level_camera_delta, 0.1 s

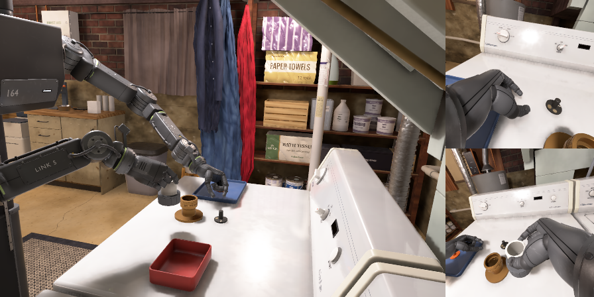R -135 274 767, 33 64 69, 90 0 -43, 23, tips 12 15 104, 12 62 105, 5 38 52, -8 35 47, -18 35 43. L -1 377 933, 17 67 -72, -97 0 -23, 13, tips 12 -22 105, 12 -58 105, 5 -36 61, -8 -34 55, -18 -32 50. Base. Camera 424, 1 23 97, 100 -3 0

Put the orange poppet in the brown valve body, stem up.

R500500500500500500485t502519496i502481495m500500501r500499501l500500500 L493497569497489500501t501500500i500500500m500500500l500500500 B500500500
